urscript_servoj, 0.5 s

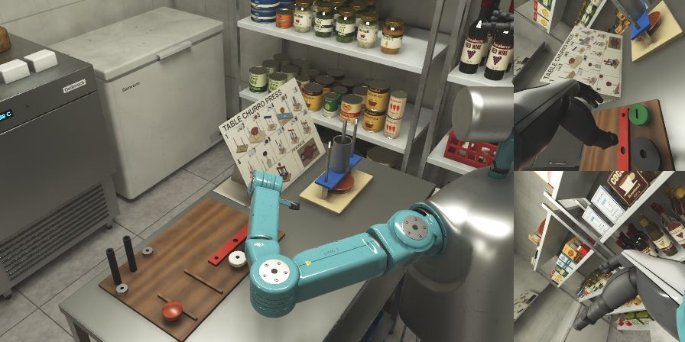R joints 93 42 -7 127 34 -106 119, 499 -316 547, 86 50 3, 50 -86 -2, 96, tips 15 -12 123, 21 106 124, 4 106 125. L joints 125 95 -108 122 75 -50 5, 490 408 124, 21 13 -97, -90 41 -14, 67, tips 15 -5 124, 24 -87 125, 7 -87 126. Torso joints 211. Base. Camera -437 817 991, 74 -33 -59, -41 -91 0
servoj([1.6194, 0.7382, -0.1209, 2.2103, 0.6015, -1.8565, 2.0845]) # right
rq_move(0) # right
set_thumb([0.015, -0.012, 0.123]) # right
set_index([0.021, 0.106, 0.124]) # right
set_middle([0.004, 0.106, 0.125]) # right
servoj([2.1732, 1.6558, -1.8870, 2.1354, 1.3098, -0.8752, 0.0892]) # left
rq_move(77) # left
set_thumb([0.015, -0.005, 0.124]) # left
set_index([0.024, -0.087, 0.125]) # left
set_middle([0.007, -0.087, 0.126]) # left
set_torso([0.211])
set_base([0.000, 0.000, 0.0000])

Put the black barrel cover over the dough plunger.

servoj([1.6215, 0.7378, -0.1222, 2.2094, 0.6010, -1.8573, 2.0843]) # right
servoj([2.1797, 1.7759, -2.0364, 2.1415, 1.2806, -0.8726, -0.0234]) # left
set_middle([0.007, -0.088, 0.126]) # left
